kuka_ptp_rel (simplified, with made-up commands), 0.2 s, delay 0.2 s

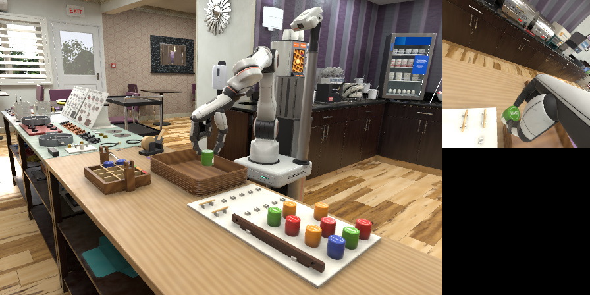R joints -29 15 88 -58 78 56, 648 200 979, -2 1 -100, 80 -60 -2, 21, tips 21 37 176, 22 95 178, 9 64 89, -14 61 80, -31 60 72. Torso joints 374. Base. Camera 1314 938 1248, -68 -69 -25, -72 70 3

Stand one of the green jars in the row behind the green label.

PTP_REL {A1 5.94, A2 0.76, A3 -1.02, A4 2.72, A5 -3.86, A6 -4.30}
GRIP(5.9)
